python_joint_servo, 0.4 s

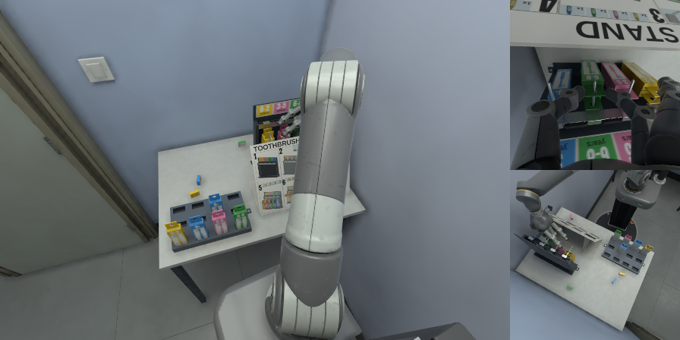R joints 30 40 -15 74 6 76 -157, 629 -373 225, 22 14 -96, 10 98 17, 35, tips 0 -30 176, 30 111 167, 0 28 178, -30 111 167. Torso joints 753. Base. Head -23 49. Camera 12 126 819, 60 -26 -75, -39 -92 0
arm.servo_j([0.517, 0.703, -0.269, 1.291, 0.102, 1.333, -2.745])
arm.gripper.move(0.035)
arm.move_thumb(0.000, -0.030, 0.176)
arm.move_index(0.030, 0.111, 0.167)
arm.move_middle(0.000, 0.028, 0.178)
arm.move_ring(-0.030, 0.111, 0.167)
torso.move(0.753)
base.move(0.000, 0.000, 0.000)
head.move(-0.404, 0.854)

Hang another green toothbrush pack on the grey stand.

arm.servo_j([0.513, 0.752, -0.262, 1.215, 0.095, 1.354, -2.724])
arm.gripper.move(0.020)
arm.move_thumb(0.000, -0.027, 0.175)
arm.move_index(0.030, 0.115, 0.165)
arm.move_middle(0.000, 0.025, 0.177)
arm.move_ring(-0.030, 0.115, 0.165)
head.move(-0.402, 0.854)
